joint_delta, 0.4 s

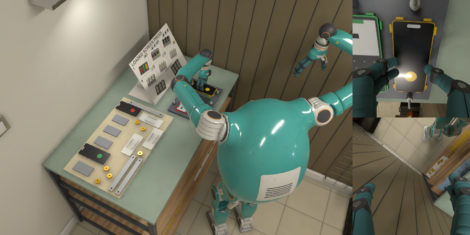R joints -18 110 63 122 -55 106 137, 267 -350 1153, 0 0 -100, 0 100 0, 126, tips 0 -75 146, 12 74 147, -12 74 147. L joints 85 31 -70 62 -99 84 6, 570 89 849, -1 -1 -100, 75 -66 0, 44, tips 0 31 146, 12 -30 147, -12 -30 147. Torso joints 472. Base. Camera -711 571 2262, 60 -15 -79, -23 -97 0

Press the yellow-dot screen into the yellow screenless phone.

R499502499498500499499500 L490490494484494485492501t500500500i500500500m500500500
